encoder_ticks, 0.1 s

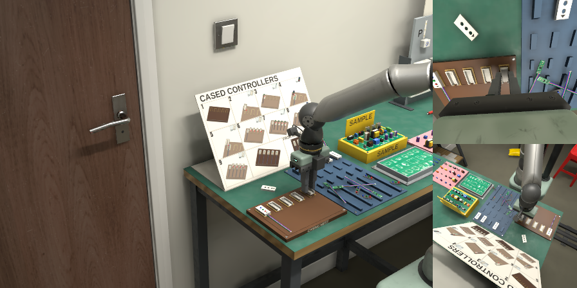R joints -1 10 24 114 -5 57 27, 424 163 31, 0 0 -100, 1 -100 0, 16. Torso joints 284. Camera -548 1130 857, 74 -50 -45, -56 -83 -2
2033,2156,2318,3349,1997,2698,2354,16,284

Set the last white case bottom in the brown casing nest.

2032,2159,2318,3353,1995,2691,2356,6,284
